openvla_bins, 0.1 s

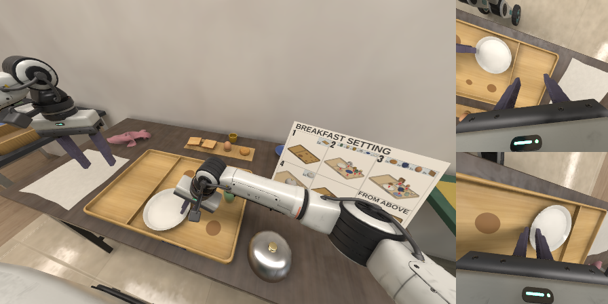R -145 213 537, -41 63 66, -87 -48 -8, 18. L -413 33 485, 0 77 64, -99 10 -13, 64. Base. Head 17 40. Camera 1376, 0 -76 -64

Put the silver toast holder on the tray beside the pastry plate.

130 125 125 128 128 128 36 128 128 128 128 128 128 127 128 128 128 128 128
